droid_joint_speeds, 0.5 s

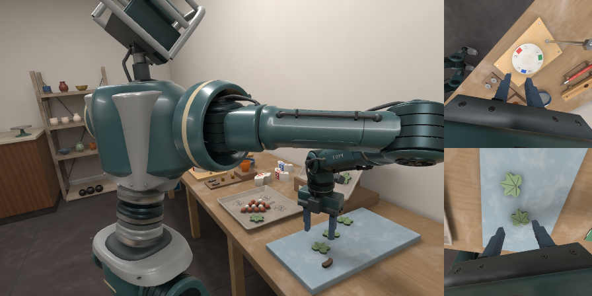R joints 91 76 -122 125 -108 65 -125, 318 -316 80, 0 1 -100, -1 -100 -1, 58. L joints 88 43 -83 40 85 -92 97, 590 460 223, 1 -1 -100, 99 17 1, 30. Torso joints 432. Base. Camera -326 -569 528, 70 66 -27, 66 -75 -8

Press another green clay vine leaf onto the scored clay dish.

[-0.09, -0.01, -0.03, -0.07, -0.07, -0.11, 0.00, 0.48, 0.00, 0.00, 0.00, 0.01, 0.00, 0.00, 0.01, 0.73, 0.000, 0.000, 0.000, 0.000]
